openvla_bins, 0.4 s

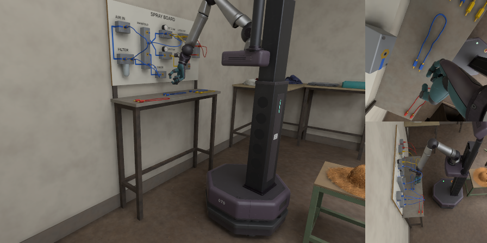R -84 -278 1484, -71 63 -32, 35 71 62, 10, tips 17 29 107, 18 65 107, 6 43 74, -10 40 66, -21 39 59. Base. Camera 996, 2 -97 -25

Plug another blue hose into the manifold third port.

130 148 163 211 28 109 27 128 128 128 128 128 128 128 128 128 128 128 128 128 128 128 128 128 128
